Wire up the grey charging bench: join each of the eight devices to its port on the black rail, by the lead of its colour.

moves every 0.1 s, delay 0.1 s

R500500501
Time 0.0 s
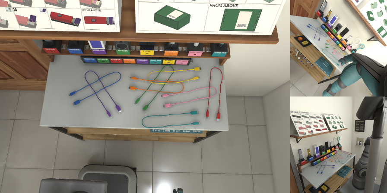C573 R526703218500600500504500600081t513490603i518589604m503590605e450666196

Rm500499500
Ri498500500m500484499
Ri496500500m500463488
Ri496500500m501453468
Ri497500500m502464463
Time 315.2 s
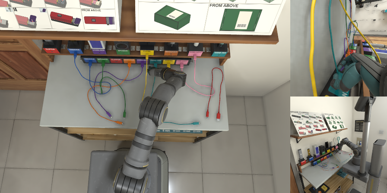C573 R513779376501572569400503499006t515524591i515549593m506537562e507691296

Rt503522487i505481484m500500497
R501498500t503523485i505479482
R501496501t503523486i503480484m500500497
R500496503
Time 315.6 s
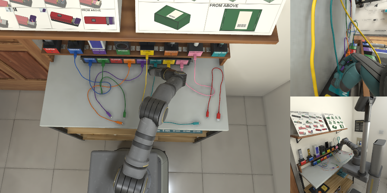C573 R513779376502572569400503500001t514527589i516545590m506537559e507691296

R500498504t503519490i504484489m500500497
R500499505t503517491i504485490
R500500507t499499503i499502503m500500505
R500499509t500504502
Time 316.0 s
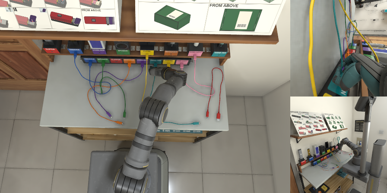C573 R513778376501572569400503499000t515533589i517540590m506537556e507691296

R500499507i500498500
R498499506
R498501504t499506499
R499503503t499503498i500499499
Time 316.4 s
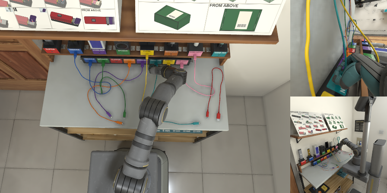C573 R513778378501572569400502499000t516533592i516542592m506537560e507692296

R501503503t500511493i502492494m499500501
R501502503t502519486i504485487m500500499
Rt504524480i506480481m500500498
R500500501t504523481i505480481m500500498
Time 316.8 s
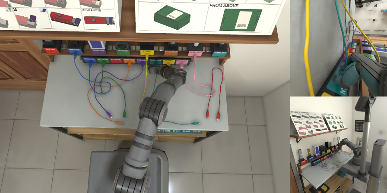C573 R513778378501572569400502499000t516534591i516542591m505538558e507692297

R500500500i505481482m500500498
Rt503521482i505482482m500500498
Rm500500498
Rt503520482m500500498
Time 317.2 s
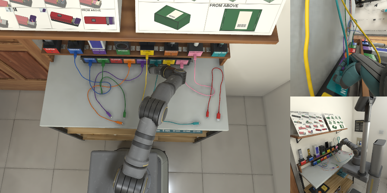C573 R513778378501572569400503499000t516535590i516542591m506538556e507692297

Rt503517484i505484484m500500498
Rt502513488i504488488m500500498
Rt501512490i503489490m500500498
Rt503520483i505482483m500500498
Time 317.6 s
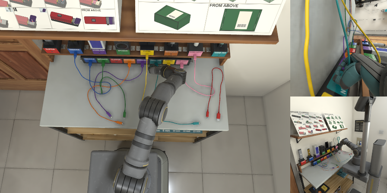C573 R513778378501572569400503499000t516534589i516542590m506538553e507692297

Rt503521483
Ri505481483
Rt503522483
R500500500t503521484m500500501
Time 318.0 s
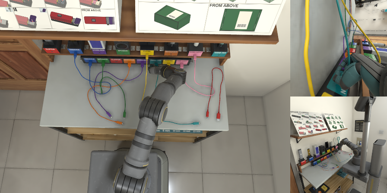C573 R513778378501572569400503499000t516534589i516542590m506538552e507692297

R500501500t502514491i503488490m500499502
R500502500t499498498i500504498m500497505
R500503500t498487501i498516501m500499510
R500503501t498484502i497517502
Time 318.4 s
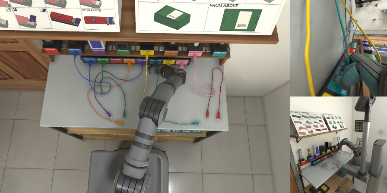C573 R513779378501572569400503499000t516534589i516544589m506536554e507692297

Rt498483503m499501508
Rt499490501
R501499500t500498500i500502500m500500501
R501498500
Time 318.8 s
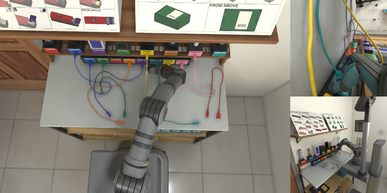C573 R513780378501572569400503499019t514517591i514559592m505537563e507693297

R501497501m500500499
R501497501
hold
hold
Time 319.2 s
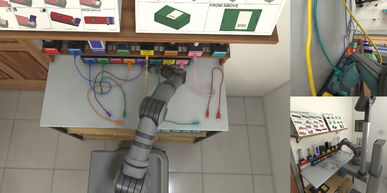C573 R513779379501572569400503499017t514518591i514560592m505537562e507693297

R501499500
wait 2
R501502498500495501500
R501505497501490501500
R502508497501486501500
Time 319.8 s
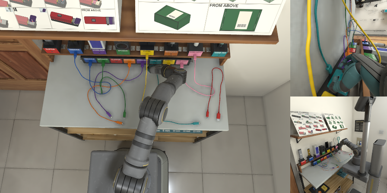C573 R513779378498572569400502496017t514518591i514560592m505537562e508695297

R501508498501485502500
R501509499501485502500
R501509499501487502500
R500509499501492501500
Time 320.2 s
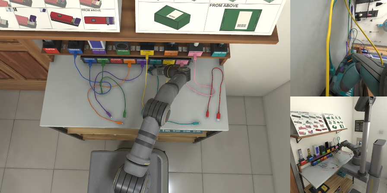C573 R513782378484571568403500477017t514518591i514560592m505537562e512707297

R500509499
R500506500500499500500
R500503500
hold
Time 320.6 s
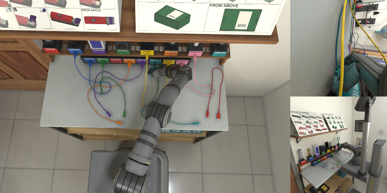C573 R513785378480571568404500471017t513519591i514560592m505537562e513711297

Rt501501500
hold
Rt501505500i500495500
hold
Ri501495500
Ri501495500
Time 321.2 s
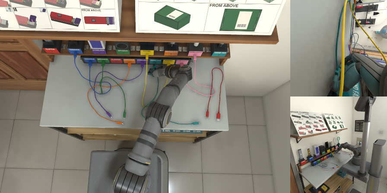C573 R513785377479571568404500471012t514522591i514556592m505537562e513711297

Rt501502500i501495500
Rt501502500i501495500
Rt501503500i501495500
Rt500502500i500497500
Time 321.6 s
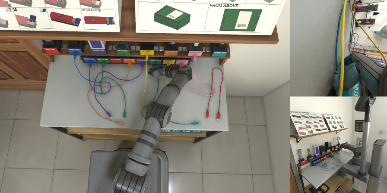C573 R513785377479571568404500471007t514525591i515552592m505536562e513711297

Rt501506497i501493496m500500499
Rt502514493i503487492m500500497
Rt503519489i504482487
Rm500500497
Rt503520489i503481488m500500497
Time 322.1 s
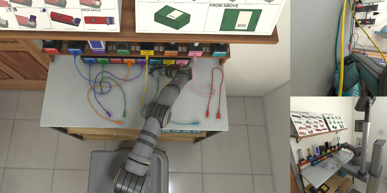C573 R513785377479571568404500471005t514526590i516551591m505537559e513711297

hold
Rm500500497
Ri504480487
hold
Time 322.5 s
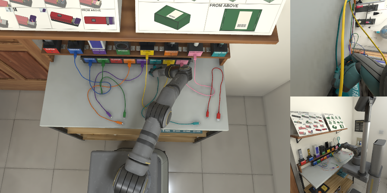C573 R513785377479571568404500471005t514526591i515551592m505537556e513711297

Rt503520488m500500498
R501499499
R501495496500501500500
R500492495500504500500m500501499
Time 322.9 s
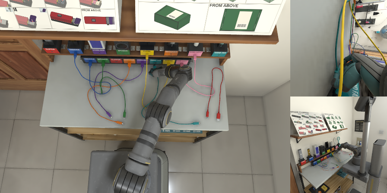C573 R513784377480571568404500472005t514526591i516551592m505537554e513709297

R499490495500508500500t502516490i503484489m500501499
R499490495500511500500t502512493i502487492m500501498
R499491496500512500500t501509495i501490494
R498492496500512500500t501511494i502488493
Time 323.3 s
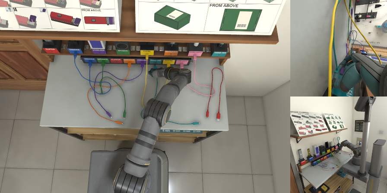C573 R513781375488570570401500484006t515525591i515551592m505538552e511698297

R499493496500512500500t501509496i502490495
R499492496500512500500
R500493497499510500500m500500501
R499494498499507500500i502491495
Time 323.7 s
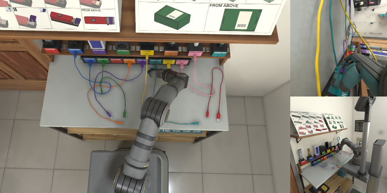C573 R513778374499571571400500499006t515525591i515550592m505538552e508690295

hold
hold
hold
hold
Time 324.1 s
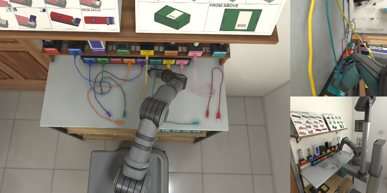C573 R513778374501571570400500502006t515525591i516550592m505538553e508688295

hold
R501500504501498498500
R501501508501497497500
R500501509
R500501507500499499500
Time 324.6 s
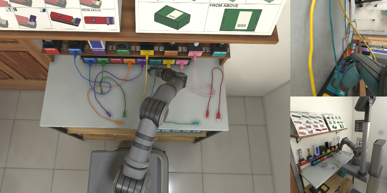C573 R513778376501570571400502499006t515525591i516550592m505538553e508690296

R501500504
R501499502
hold
hold
R500500500
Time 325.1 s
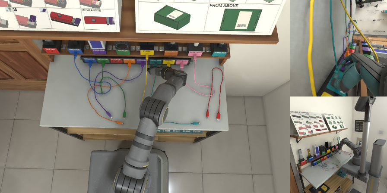C573 R513778377501570571400502499006t515525591i516550592m505538553e508691296

hold
hold
R500500501
R500500501500500501500
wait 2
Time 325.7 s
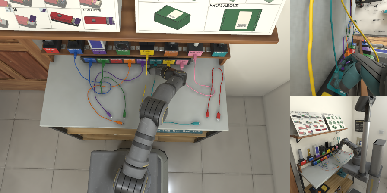C573 R513778377501570571400502499006t515525591i516550592m505538553e508691296

hold
R500500501
R500500502
R500500503
R500499504
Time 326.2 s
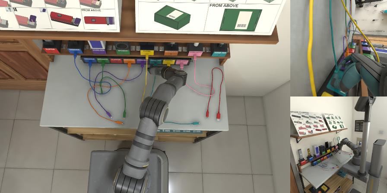C573 R513778378501570571400502499006t515525591i516550592m505538553e508692296

R500499504
Rt500511495i502490494
Rt500513494i502488493
Rt500515493i502486492
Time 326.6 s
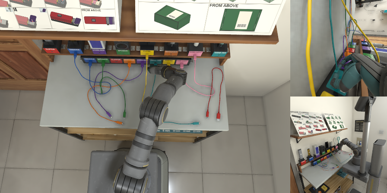C573 R513778379501570571400502499006t515525590i518550592m505538553e508692296

Rt501517491i500485490
Rt502518490i500483488
Rt503521488i504481486
Ri504481487
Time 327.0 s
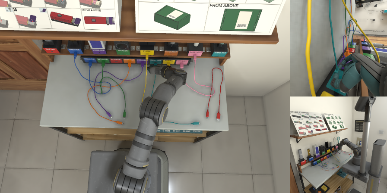C573 R513778379501570571400502499006t515525591i516550592m505538553e508692296

Rt502521488
hold
R501500502
Rt502523485i505479484
hold
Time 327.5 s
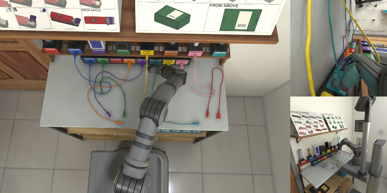C573 R513778379501570571400501499006t516525591i515550592m505538553e508693296

Rt502524485
hold
R502500503500495499500
R503500504500487497500
R504500505500485496500
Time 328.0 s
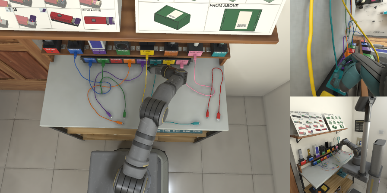C573 R513778379497570571400503492006t516526591i515550592m505538553e508695297

R503500505500490497500
R499500505501506501500
R495500506501525507500
R493500505500530508500
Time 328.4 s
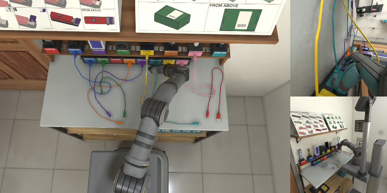C573 R513778379499570572400502497006t516525591i515550591m505538553e508694297

R496500504499520505500
R501500503500499499500
R506500504500476494500
R507500503500470492500
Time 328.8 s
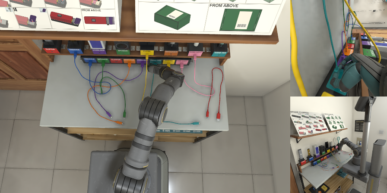C573 R513778380502570571400501502006t517526591i515550592m505538553e508693297

R505501503499480494500
R500500504500502500500t500523485
R496500505501524507500
R495500505501530508500
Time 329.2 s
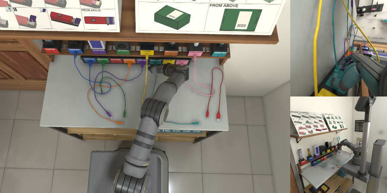C573 R513778380499570571400502497006t517526591i515550591m505538553e508694297

R496500505500520505500
R501500505500499500500
R505500505500476494500
R506500505499470492500
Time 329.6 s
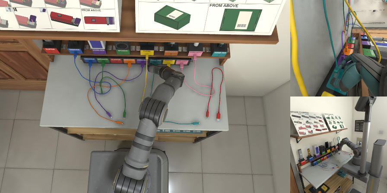C573 R513778380502570572400501502006t517526590i515551592m505538553e508693297

R505501505499480494500
R500501506500502500500
R496500507501524507500
R494500505501530508500
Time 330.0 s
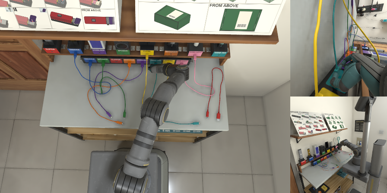C573 R513778381499570571400502497006t517526590i515551592m505538553e508695297

R497500503500520505500
R500500503499503501500
R502500503500489497500
R503500503500485496500
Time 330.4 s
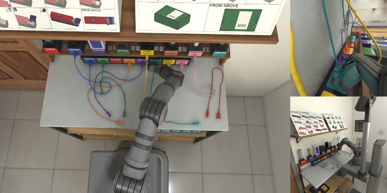C573 R513778381505570571400499508006t517526590i515551592m505538553e508692296

hold
hold
R501500503500499500500
hold
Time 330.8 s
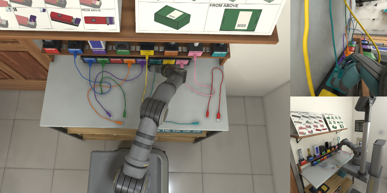C573 R513778381501570571400501500006t517526591i515551592m505538553e508694297

hold
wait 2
R500500502t501518490i504483489
R500500500t500507497i501493497
Rt500499500i500501500
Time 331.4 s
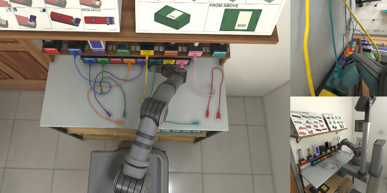C573 R513778381500570571400501499006t517526591i515550592m505538553e508694297

Rt500498500
R500500496t500498500i500502500
R500500492t500497500i500502500
R500500489t499494501i499506500m500500501
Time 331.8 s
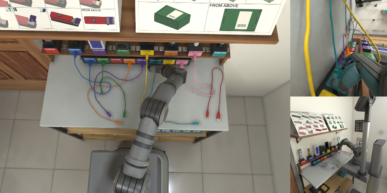C573 R513778379500570571400501499009t517523591i515553592m505538553e508693296

R500500489t498494500i499508499m500499505
R500500492t497497500i499506500m500498506
Ri500503500m500499506
Rm500500505
